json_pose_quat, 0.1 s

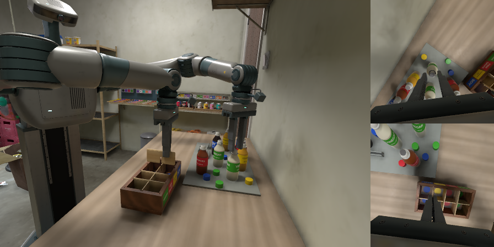R 574 135 917, 0 0 -100, 40 -92 0, 3. L 763 309 942, 0 0 -100, -36 -93 0, 35. Base. Camera 978 -325 1180, -56 79 -24, 81 59 4
{"right": {"position": [0.574, 0.135, 0.917], "rotation": [0.001, -0.979, -0.203, 0.000], "gripper": 0.003}, "left": {"position": [0.763, 0.309, 0.942], "rotation": [0.001, 0.983, -0.185, -0.001], "gripper": 0.035}, "base": [0.000, 0.000, 0.000]}

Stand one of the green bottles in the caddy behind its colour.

{"right": {"position": [0.574, 0.136, 0.906], "gripper": 0.000}, "left": {"position": [0.763, 0.309, 0.931], "gripper": 0.000}}
